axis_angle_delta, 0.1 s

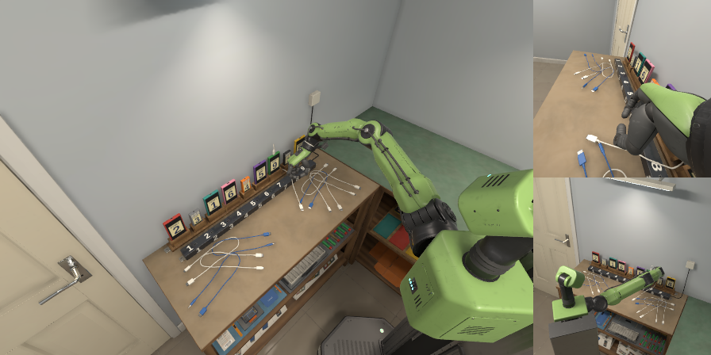R 403 -577 140, -11 32 -94, 95 32 0, 5, tips 18 33 106, 18 62 108, 7 44 74, -10 40 66. Base. Camera 463 300 1041, 7 -70 -72, -100 -7 -3

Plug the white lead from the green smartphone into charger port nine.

position: 0.0 0.0 -2.4; rotation: 0.85 -0.03 0.53 0.3; gripper: 0.5; thumb: 0.0 0.0 0.0; index: 0.0 0.0 0.0; middle: 0.0 0.0 0.0; ring: 0.0 0.0 0.0
base: 0.0 0.0 0.0
